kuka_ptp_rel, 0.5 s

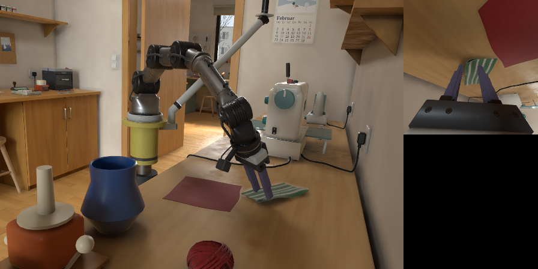R joints -6 59 20 40 32 70 -109, 573 182 38, -15 48 -87, -98 -21 5, 35. Camera 1186 -254 341, -90 38 -22, 38 92 6

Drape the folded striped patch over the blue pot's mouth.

PTP_REL {A1 -0.22, A2 3.83, A3 -1.21, A4 -2.59, A5 -0.10, A6 0.97, A7 0.34}
GRIP(13.9)
